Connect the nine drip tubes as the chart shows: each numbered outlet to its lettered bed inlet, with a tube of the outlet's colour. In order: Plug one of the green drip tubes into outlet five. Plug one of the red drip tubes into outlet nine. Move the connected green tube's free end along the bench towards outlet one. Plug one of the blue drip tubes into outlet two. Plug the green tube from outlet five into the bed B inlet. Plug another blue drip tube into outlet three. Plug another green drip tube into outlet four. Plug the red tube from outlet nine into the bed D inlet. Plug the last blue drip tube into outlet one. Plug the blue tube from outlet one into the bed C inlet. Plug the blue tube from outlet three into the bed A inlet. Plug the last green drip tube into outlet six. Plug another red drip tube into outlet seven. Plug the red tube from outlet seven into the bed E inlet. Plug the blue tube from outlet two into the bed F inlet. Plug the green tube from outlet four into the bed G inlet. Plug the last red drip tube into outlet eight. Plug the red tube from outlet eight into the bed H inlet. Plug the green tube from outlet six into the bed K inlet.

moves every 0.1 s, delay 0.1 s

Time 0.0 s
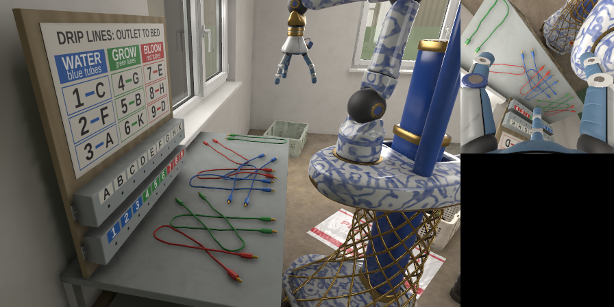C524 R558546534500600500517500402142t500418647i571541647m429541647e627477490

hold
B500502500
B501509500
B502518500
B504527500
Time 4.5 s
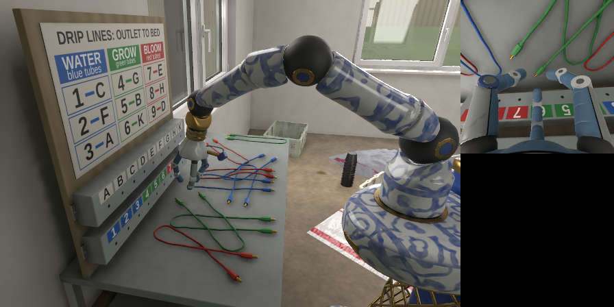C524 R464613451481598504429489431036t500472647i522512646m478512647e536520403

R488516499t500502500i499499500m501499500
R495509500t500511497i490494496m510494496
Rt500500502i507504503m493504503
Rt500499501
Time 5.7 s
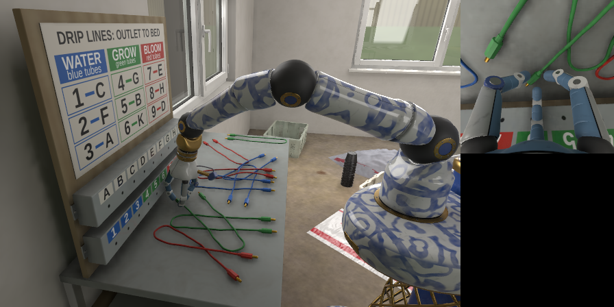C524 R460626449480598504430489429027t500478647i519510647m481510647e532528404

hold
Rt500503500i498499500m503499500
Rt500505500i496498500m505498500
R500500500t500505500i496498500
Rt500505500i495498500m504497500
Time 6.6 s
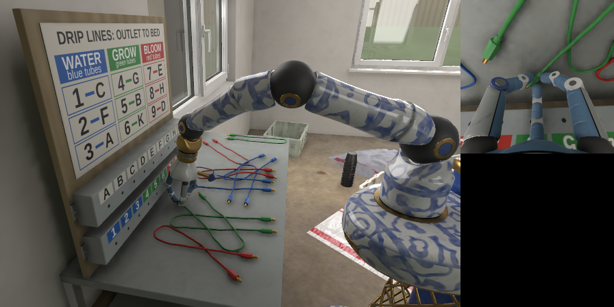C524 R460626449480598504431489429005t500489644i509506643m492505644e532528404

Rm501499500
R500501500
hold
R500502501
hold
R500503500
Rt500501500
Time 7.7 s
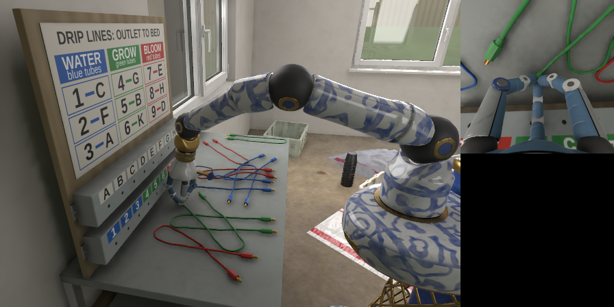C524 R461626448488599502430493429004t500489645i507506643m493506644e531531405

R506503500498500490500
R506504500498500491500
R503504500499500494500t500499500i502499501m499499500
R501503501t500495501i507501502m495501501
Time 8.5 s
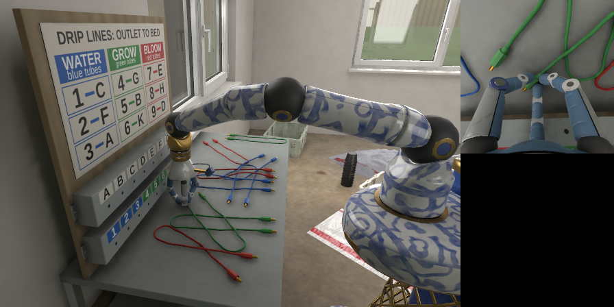C524 R463626448500600500430500429012t500484646i509507646m488507646e529537408

Ri497497500
hold
Ri496496500
Rt500504498i496496497m505497498
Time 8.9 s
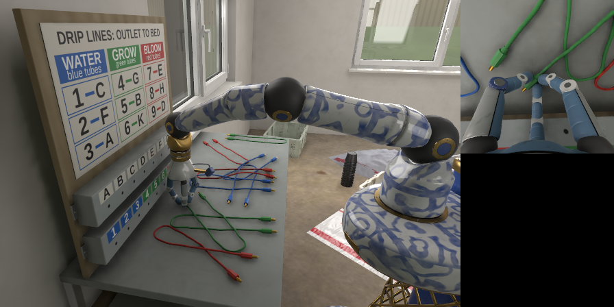C524 R463627448500600500430500429011t500483647i507506647m487507647e529537408

R500501501t500507497i494495495m507496496
hold
Ri495495497
hold
R500498500
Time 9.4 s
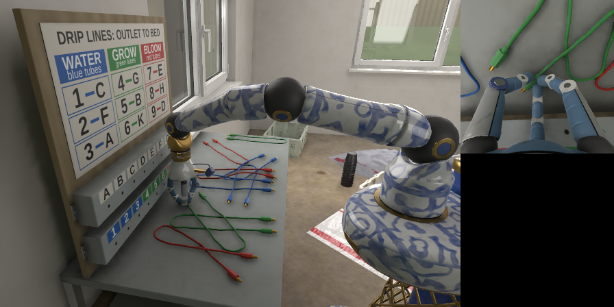C524 R463627448500600500430500429006t500484646i505505646m491506644e529537408

R500495500
R500491500
R500487500
R500488500t500502499i496498497m504499498
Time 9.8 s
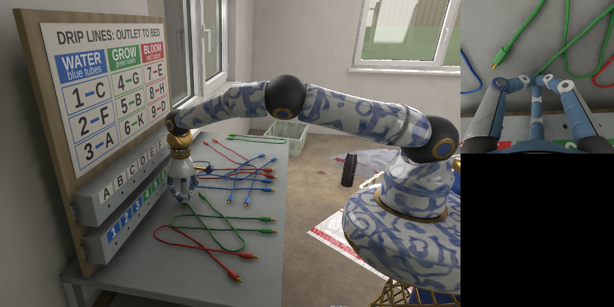C524 R463623448500600500430500429001t500489644i504502645m491504644e530535408

R500490500t500503499i495497497m505498498e499499498
R499494500t500501502i499500502m500501503
hold
Rt500502502i499500501m501501502
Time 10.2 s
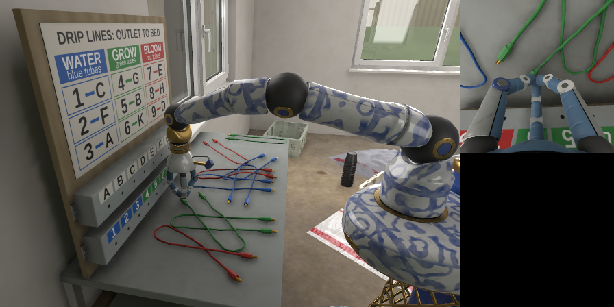C524 R463620448500600500430500429002t500489646i505503647m490504646e530534407

Rt500504500m504499500
R500498501500502501500t500498500i507504500m498502500
R501493503500510505500t500491499i512506499m493505499
R502490503501515507500t500486500i515508500m488508500
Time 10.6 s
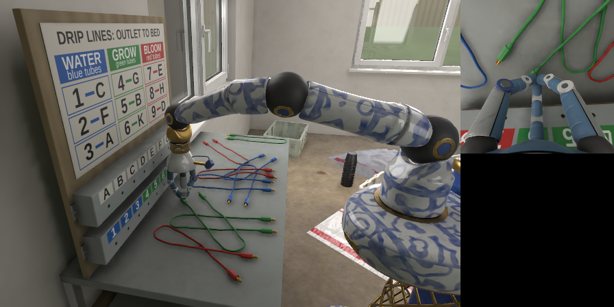C524 R463619449497600500425498434008t500487647i509506647m489506647e530532407

R502493502501510504500i512507500
R500498501i507504500
hold
hold
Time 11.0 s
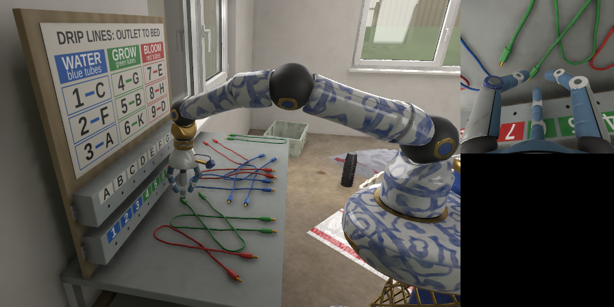C524 R463618449493600502420496440031t500476647i520512647m479512647e531529405

R500506500500499500500
R499514500
R498518501500498500500
R498519501500497500500
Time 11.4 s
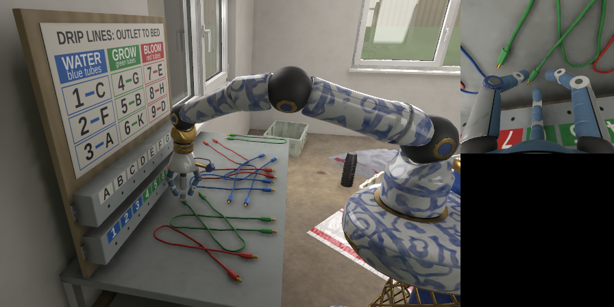C524 R463623449493600502421496439032t500476647i521512646m479512647e530532406

R499516501
R500512500500499500500
hold
R500503500t500503500i498499500m503498499
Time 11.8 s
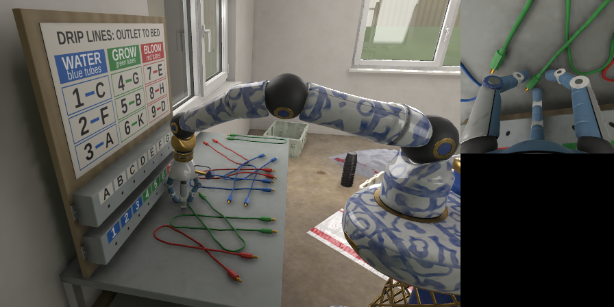C524 R463627450494600502422496437031t500477646i521512646m479512647e530535407

Rt500505500i496498500m505497499
hold
R499503499t500505500i496498500m504497500
Rt500504500i496498500m504498500
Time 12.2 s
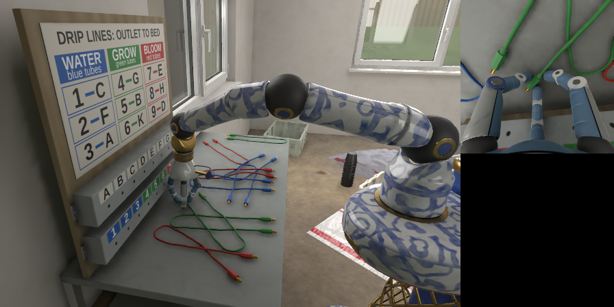C524 R463627450494600502422496437022t500482646i517510646m484510646e529535407

Rt500504500i496498500m504498500
Rt500504500i496497500m504497500
Rt500499500i496497500m499500500
Ri496497500
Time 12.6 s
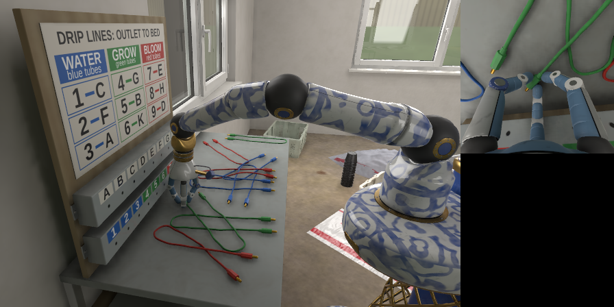C524 R463627450494600502422496437017t500483647i514508647m486509647e529535407

Ri495497500
Ri497499500
Rt500508497i491495495m511494495
Rt500517492i482490488m520488488
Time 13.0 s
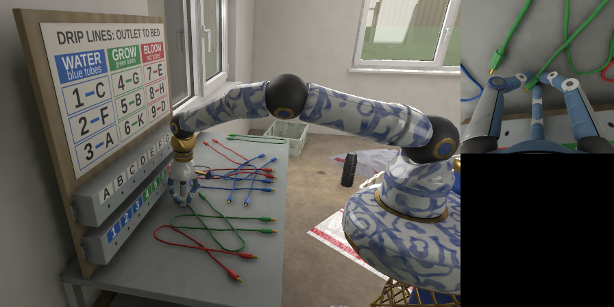C524 R462627450494600501422496437014t500483646i510506647m486508646e529535407

Rt500522489i475485481m526485482
Ri478485482m520487485
Rt500520489
hold
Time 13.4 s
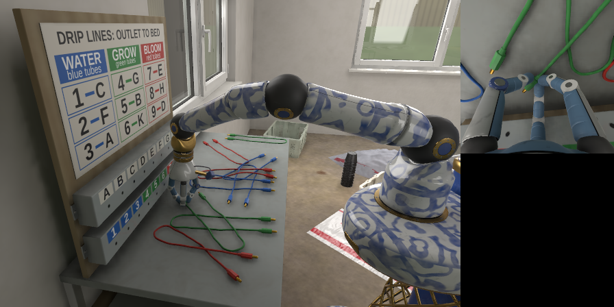C524 R463627450494600501422496437006t500485646i507506645m496507642e529535407

hold
hold
R500503500
hold
hold
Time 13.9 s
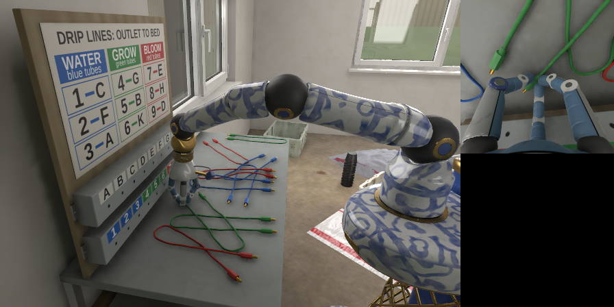C524 R463627450493600502422496437005t500485645i507506645m496507642e529535407

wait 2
R500502500
R500499500
R500495500
R501489500t500517491i482487485m514488489
R501486499t500513494i486489490m509490493
R500488499
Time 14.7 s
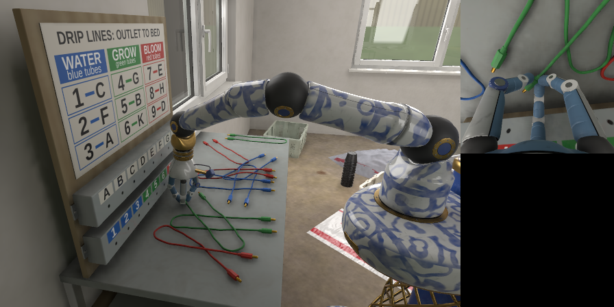C524 R463625450493600501422496437006t500485645i507506645m495507643e530533406

R500492500m510490493
Rt500514493
hold
R500499500
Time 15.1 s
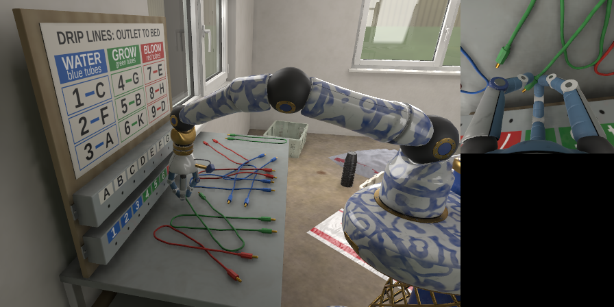C524 R463622450493600501422496437006t500485646i507506645m495507643e531531406

hold
Ri485489489
R500500500
R500498500500499500500
R500493500
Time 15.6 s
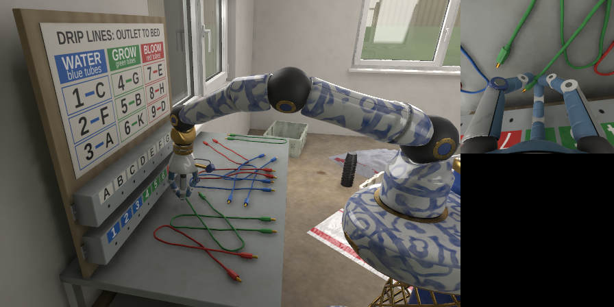C524 R463622450494600501422496437006t500485646i507506645m495507643e531531406

R501489500500497501500e502494496
R501488500501495501500
R501490498501493501500
R503491495501492500500
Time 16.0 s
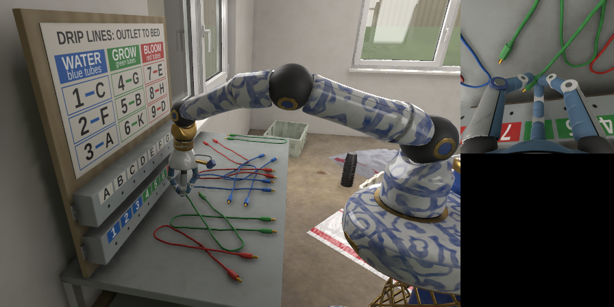C524 R463617450492600502426496433006t500485646i507506645m495507643e532528405

R504492492501490500500
R506494491501489501500
R506495491501488501500
R507496490501487501500
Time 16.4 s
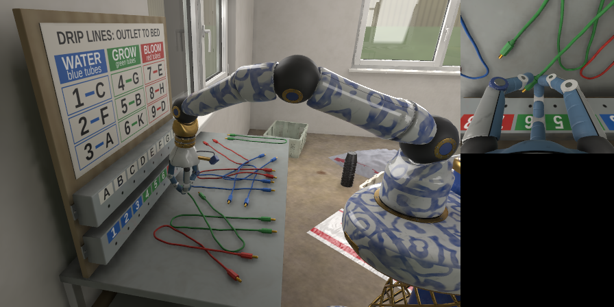C524 R465614446491600502437496422006t500485646i507506645m495506643e534523402

R507496489502486501500
R507495489502486501500
R507495488502485501500
R507495487502484501500
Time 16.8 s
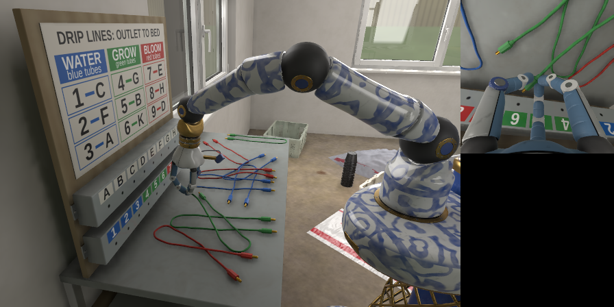C524 R468613442489599502455497411006t500485646i507506645m495506643e537516399

R506496487502484501500
R503497486502484500500e506493492
R496500489502485501500e501499494
R488503496503485501500
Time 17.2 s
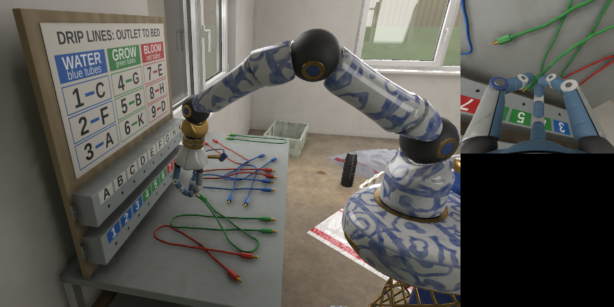C524 R469611436487599503478500403006t500485646i507506645m495506643e540513396

R483505502502486501500
R482506504501489501500
R482505504501493501500
R482504504
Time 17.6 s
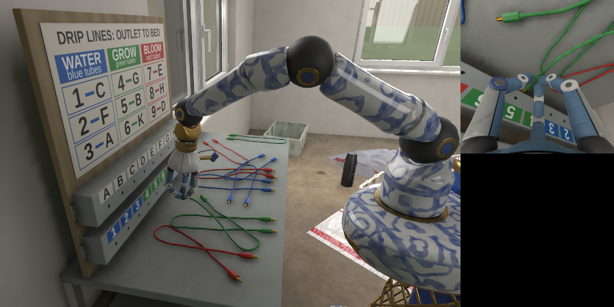C524 R462613436485599503496502400006t500485646i507506645m495506643e536519400

R486503502
hold
R499500500
hold
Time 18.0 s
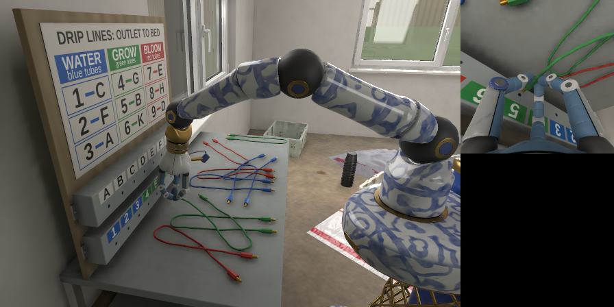C524 R458614437485599503497503400006t500485646i507506645m495506643e534522401

hold
R495499501t500516492i484489488m512490491
R491498502500500499500i484488488
R491499502
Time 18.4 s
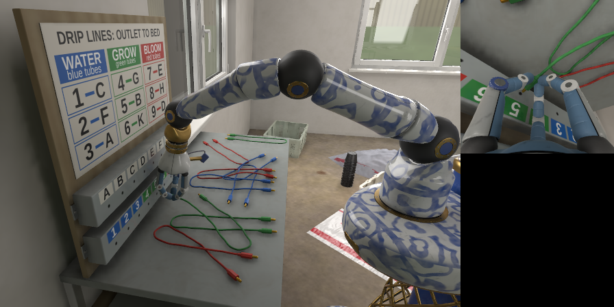C524 R456614438485599503497503400005t500485646i506506645m495507643e533524402

R494501501
R495499501
R495497501500499501500
R495497501501499504500m512489490
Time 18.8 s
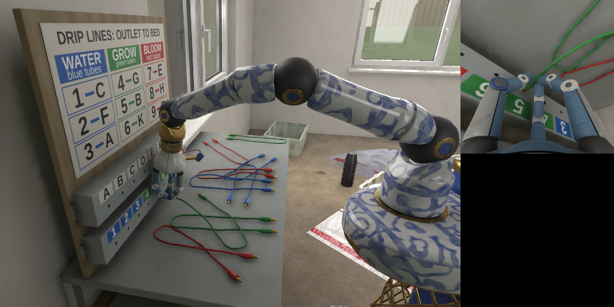C524 R453614438486599503497502400005t500485646i507506645m495507643e532526403

R495496501502500508500t500517491i482487486m513488489
R495497500502500510500t500519490i479486484m516487487
R494498500502500511500t500521488i477485481m518485484
R495500501502500510500t500522487i476484480m519485483
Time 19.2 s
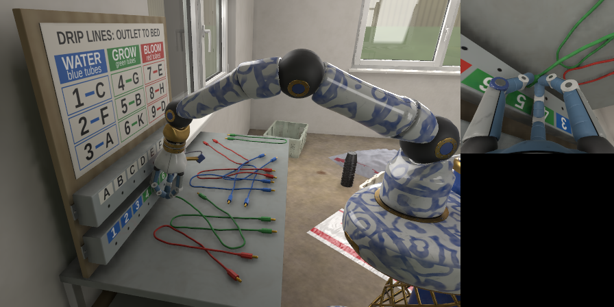C524 R452613438474596505497504400005t500486646i507506645m496507643e535521401

R494498500502500510500
R493498500502500510500
R492499501502500509500
R492500501502500508500t500516491i480486484m512488489
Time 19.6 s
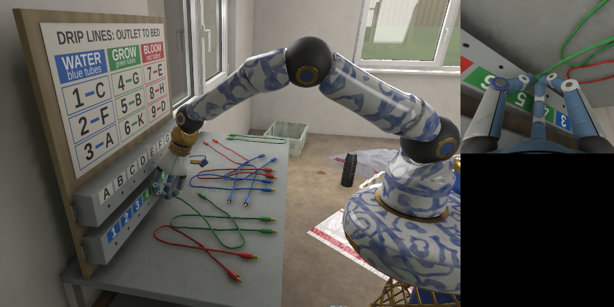C524 R451613438462592507496506400004t500487645i509507646m498507642e538516401

R491500501502500507500t500512494i484489489m507490494
R492500501t500508497i488491493m502493498
Rt500501500i493494496m496500502
Rt500500501i496494497m496502502
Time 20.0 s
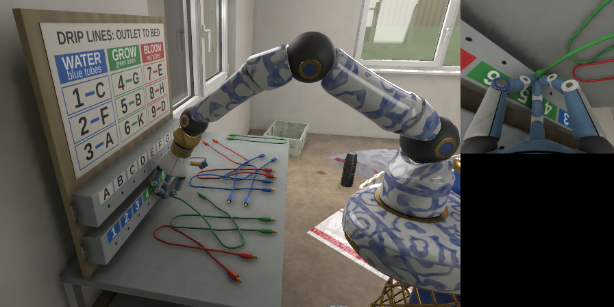C524 R449612438457590509495508400000t500489644i507507645m498501641e538514401

hold
hold
Rt500499500i499496498m496502502
R500503500t500496501i504499500m492505503
Rt500493502i508502501m489506504
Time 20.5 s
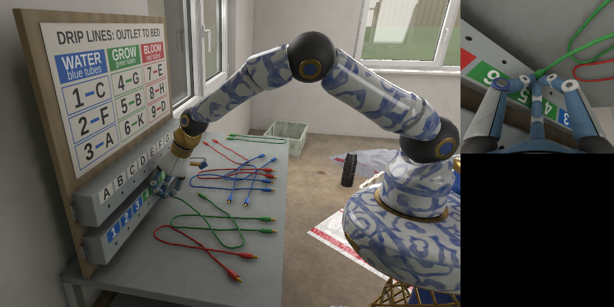C524 R449612438456590509496508400003t500488644i508507645m495503642e539514401

R501502500500499500500i509502501m489507504
R507503500503494501500t500493503i508502502m488506505e504494500
R514503500507489502500t500496502i507501502m488506505e509487504
R518502500508487502500i505500501m493503502
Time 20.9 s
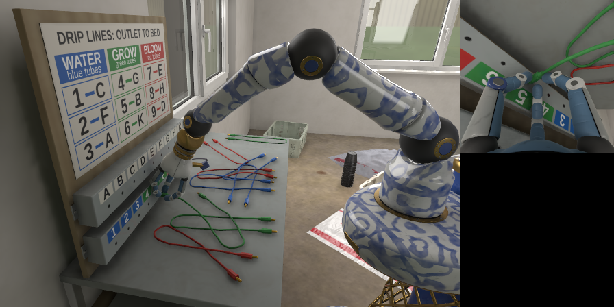C524 R452613438454588510504513401022t500481647i516510647m484510647e541511402

R518500501508487502500t500501500i501499500m500500499
R511500500505492501500m503498499
R505500500t500502499i499498500
R501500500500499500500t500501499
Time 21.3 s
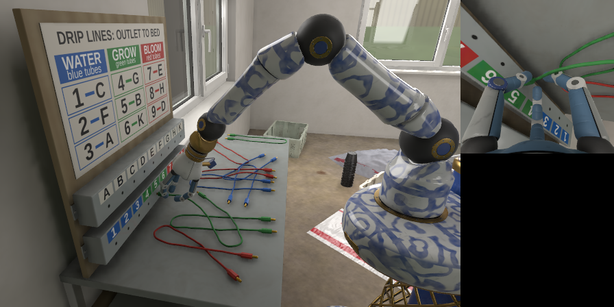C524 R457614438451587511516521403021t500482647i516510647m484509647e544507406

hold
hold
R500501501t500503500i497497499m503498500
R500501502t500505500i495496499m505497500
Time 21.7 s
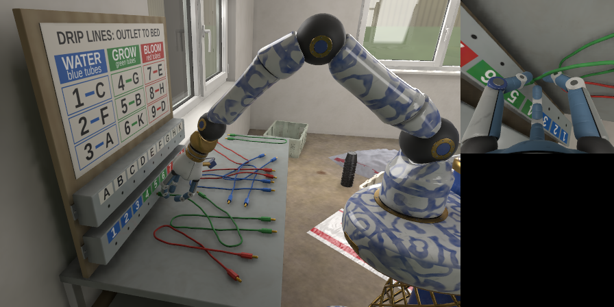C524 R457614438451587510516520403019t500483646i515510647m485509647e544507407

R500501502
R499500501t500505500i495497500m504498500
R497500501t500503499i495497498m504498498
R495500500t500510495i485490491m514492492
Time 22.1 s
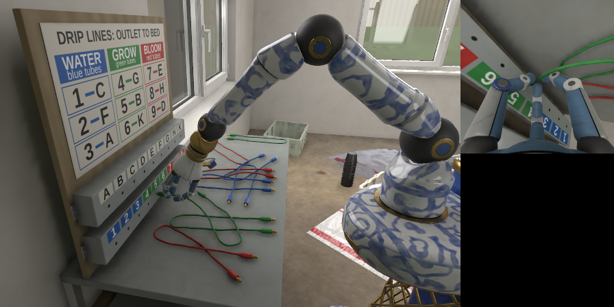C524 R457614439451587510516520403010t500489646i512508648m490506647e544507407

R494500499t500513493i481488488m518489489
R493499499500499500500t500511494i485490490m514491491
R491499499t500509496i488492493m511492493
R490500499t500504498i494495497m505495497
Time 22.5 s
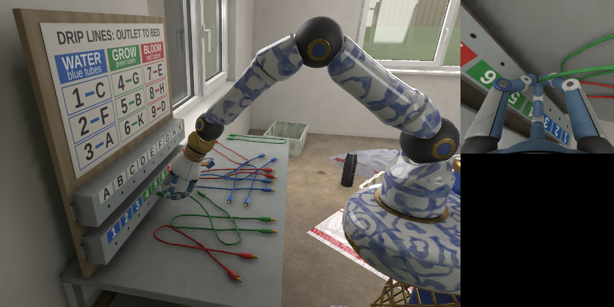C524 R455614438451587510517520403003t500491645i509506645m494506645e543508407

R489500500t500503499i495496498m503495498
R488500500
Rt500504498i492494496m504493497
Ri490493495m505493496
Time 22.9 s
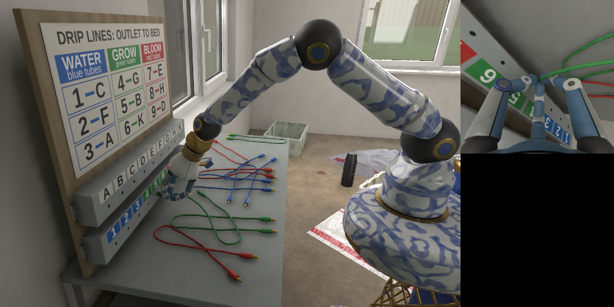C524 R455614438452587510516520403005t500491645i512508646m496507645e542509406

Rt500505498i489492494m505492496
Rt500506497i488491493m506491495
Rt500507497i487491493m507491495
R492500497t500508496i486491492m508491494
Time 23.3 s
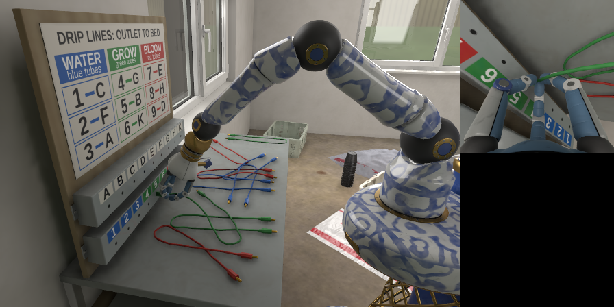C524 R454614439452587510516520403004t500491645i511507646m496507645e542509406

R491500496t500509496i485490492m509490493
R490500496t500510495i485490491m510490492
Rt500511494i484490490m511490491
R490500498t500512494i483489489m512489491
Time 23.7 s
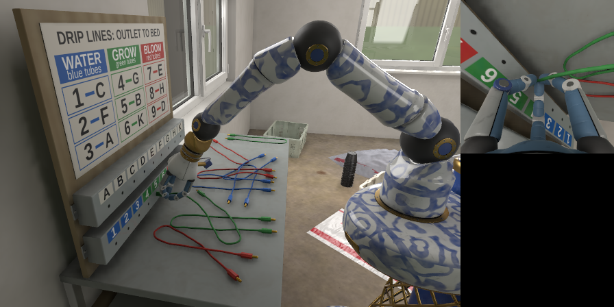C524 R454614439452587510516520403003t500491645i510507646m496506644e542510405

R490500499m513489490
R490500500t500513493i482488488m514488489
R490500501t500514492i481487487m515487488
R490500499i480487486
R490500497t500515492i479486486m516486487
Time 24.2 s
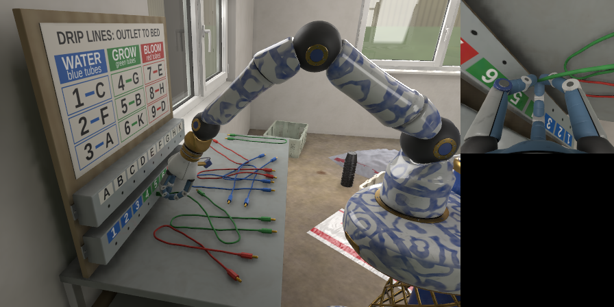C524 R454614439452587510516520403003t500491645i509507645m497507644e542510406

Rt500516491i478486484m517486486
Rm518485485
Rt500517490i477485483m518485484
Rt500518489i476485482m519484483
R491500497t500519489i476484481m520484483
R495500496t500520488i475484480m520483482
R500500495m521484482
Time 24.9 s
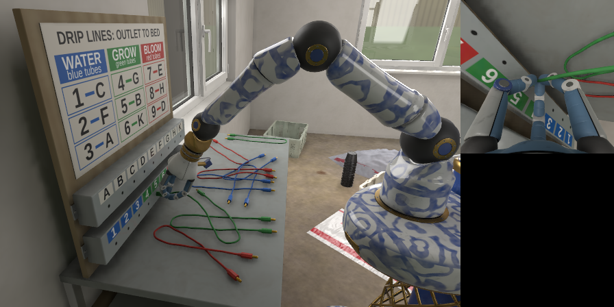C524 R454614439452587510516520403002t500491645i509506645m498506643e542509406

R500500496t500513492i482488486m513489488
R499500496t500501498i496496496m498497498
Rt500492501i507503501m487504503
Rt500491502i508504501m485505504
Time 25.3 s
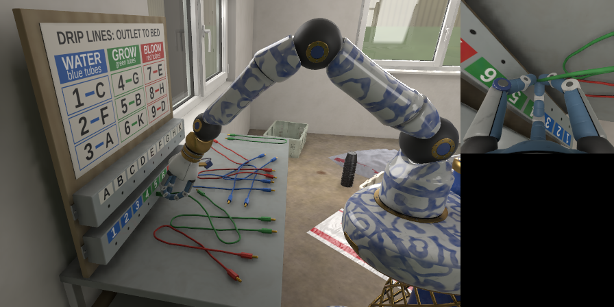C524 R454614438451587510516520403005t500488645i510507646m495506643e542508406

Rt500491502i508504501m486505504
R499500499t500492502i506502501m494502502
Rm498500500
Rt500499500i500499500
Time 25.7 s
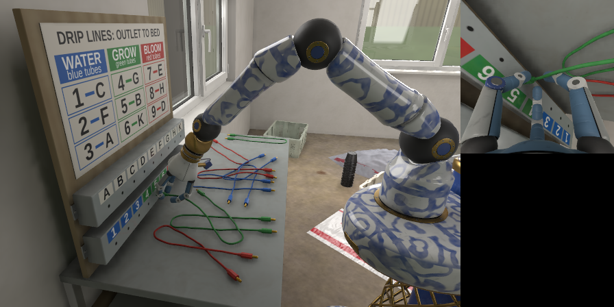C524 R454614437451587510517520404025t500478647i518510647m483510646e542509406

Rt500502500
Rt500503500i498499500
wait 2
R505493499t500498499i502501499m498501500
R510485498499501500500t500495499i505503499m496503500
R516479497497505500500i506503500
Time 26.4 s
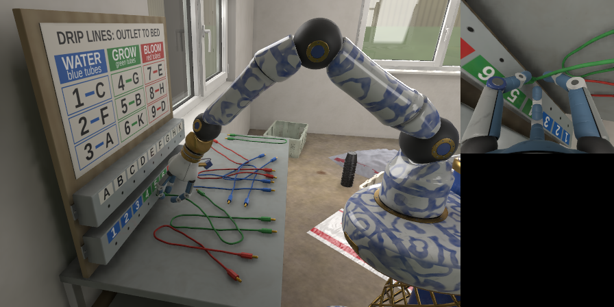C524 R455612437451587510517520403025t500479647i517510646m482510646e545506406

R521477497494511499500t500497500
R526475496490517498500i501500500
R528476497488522498500m499500500
R527482503487525498500
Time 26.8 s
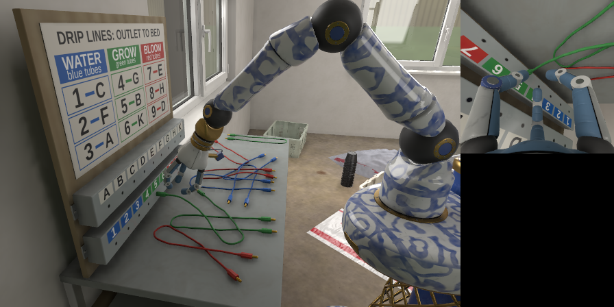C524 R465602436454588509498509400033t500475646i522512646m479512646e553497401

R525490510487526497500
R523499519486528497500e502498496
R523503525485532497500
R523505527484534496500
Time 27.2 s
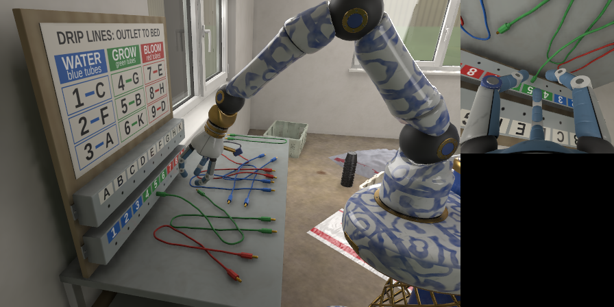C524 R476599441460591508459490410033t500475646i521512646m479512646e556495399

R523505527485535496500
R522505526486536496500
R521505525487536496500
R521504524488536496500e490510501
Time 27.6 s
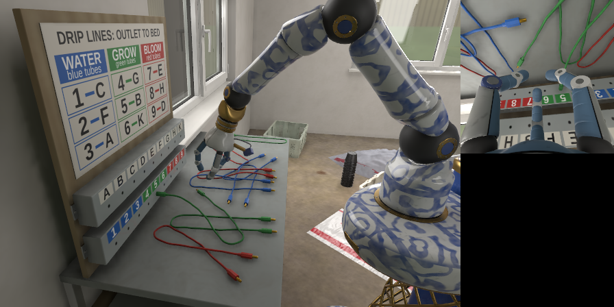C524 R486601452469595506419477447033t500475646i521512646m479512646e553497401

R521504524489536496500e489511500
R520504524490536496500e488512503
R520505524490536496500e488512505
R521505524491537495500
